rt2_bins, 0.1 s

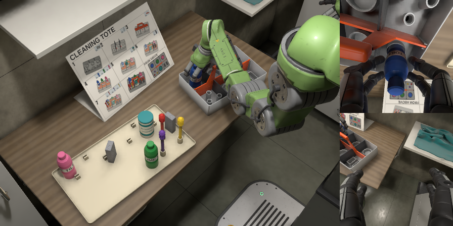R 326 -489 259, 73 15 -67, 36 -92 18, 126, tips 18 -74 147, 18 74 147, -18 74 147, -18 -74 147. L 559 -47 96, 23 2 -97, -5 100 0, 46, tips 19 31 147, 18 -31 147, -18 -31 146, -18 31 146. Base. Camera -79 778 1204, 41 -43 -80, -73 -68 -1

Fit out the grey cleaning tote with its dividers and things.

0 128 128 128 128 128 128 0 128 128 128 128 128 128 128 128 128 128 128 128 128 128 128 128 128 128 154 128 128 128 128 129 129 128 129 128 128 128 128 128 128 128
